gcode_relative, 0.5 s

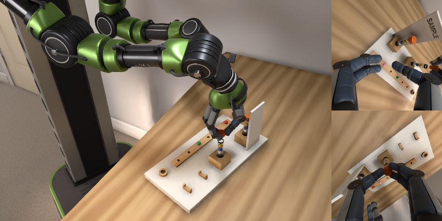R 613 197 133, -3 -7 -100, -31 -95 7, 8, tips 0 -13 145, 12 12 147, -12 12 146. L 499 304 103, 58 8 -81, 69 -58 43, 20, tips 0 19 130, 12 -18 131, -12 -18 130. Camera 1083 -224 709, -68 38 -62, 53 84 -7

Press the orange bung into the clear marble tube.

T1 G91 G1 X0.0 Y-0.5 Z-0.7 A0.0 B0.0 C0.0 S0.0
T1 M100 (thumb) 0.0 -5.2 3.3
T1 M100 (index) 0.0 3.3 1.4
T1 M100 (middle) 0.0 3.2 1.4
T2 G91 G1 X0.0 Y0.1 Z0.0 A0.0 B0.0 C0.0 S19.7
